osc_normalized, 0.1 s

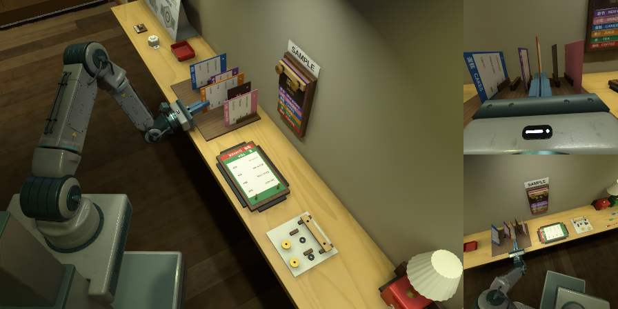R 551 -347 59, 48 -86 17, -87 -49 -1, 1. Base. Camera -407 -466 984, 61 2 -79, 1 -100 -1

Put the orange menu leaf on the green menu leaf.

[-0.001, 0.005, 0.114, 0.000, 0.000, 0.000, 1.00, 0.000, 0.000, 0.000]
